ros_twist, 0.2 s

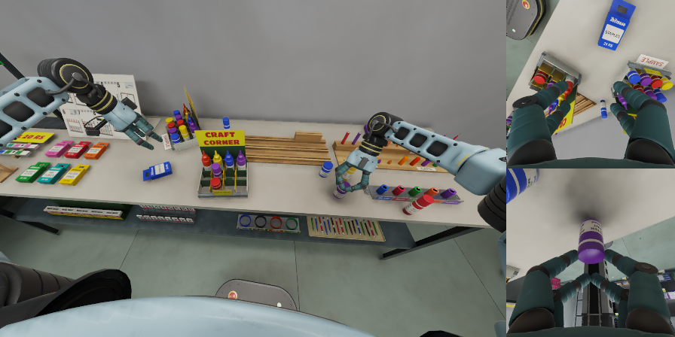R 490 -257 98, -43 23 -87, -46 -89 0, 31, tips 18 -22 130, 19 25 131, -19 7 126, -19 -7 126. L 500 411 229, 26 -22 -94, 65 76 0, 62, tips 18 39 131, 19 -39 131, -19 -39 131, -19 38 131. Base. Camera 129 12 595, 62 9 -78, 15 -99 0

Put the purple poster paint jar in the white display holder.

right_twist: {linear: {x: 0.000, y: 0.050, z: 0.062}, angular: {x: -0.04, y: 0.00, z: -0.13}}
right_gripper: {position: 0.016}
right_thumb: {thumb_x: 0.000, thumb_y: 0.000, thumb_z: 0.000}
right_index: {index_x: 0.000, index_y: 0.000, index_z: 0.000}
right_middle: {middle_x: 0.000, middle_y: 0.000, middle_z: 0.000}
right_ring: {ring_x: 0.000, ring_y: 0.000, ring_z: 0.000}
left_twist: {linear: {x: 0.000, y: 0.000, z: 0.000}, angular: {x: 0.00, y: 0.00, z: 0.00}}
left_gripper: {position: 0.061}
left_thumb: {thumb_x: 0.000, thumb_y: 0.000, thumb_z: 0.000}
left_index: {index_x: 0.000, index_y: 0.000, index_z: 0.000}
left_middle: {middle_x: 0.000, middle_y: 0.000, middle_z: 0.000}
left_ring: {ring_x: 0.000, ring_y: 0.000, ring_z: 0.000}
cmd_vel: {linear: {x: 0.000, y: 0.000}, angular: {z: 0.00}}
